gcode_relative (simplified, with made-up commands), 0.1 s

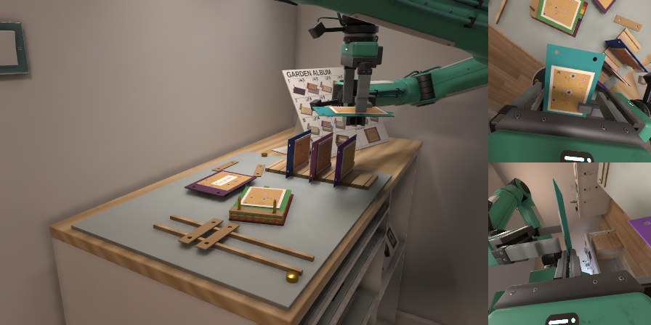R 401 97 204, -59 81 -1, 1 0 -100, 4. L 409 149 224, 1 -1 -100, 58 -81 1, 110. Base. Camera 94 936 335, 59 -76 -29, -79 -61 0

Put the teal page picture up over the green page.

T1 G91 G1 X0.0 Y0.0 Z0.0 A0.0 B0.0 C0.0 S0.0
T2 G91 G1 X0.0 Y-1.2 Z-3.8
